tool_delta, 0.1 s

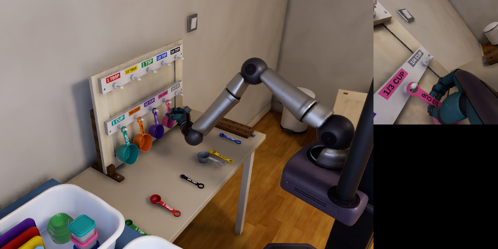R -68 746 1308, -81 14 56, 57 -1 82, 12, tips 14 33 124, 23 60 125, 6 60 126, -10 43 56, -22 42 51. Base. Camera 904, 1 52 85, 100 -1 0

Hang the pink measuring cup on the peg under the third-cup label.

R499500500500500500504t500497500i499503500m500503500r500499500l500500500 B500500500
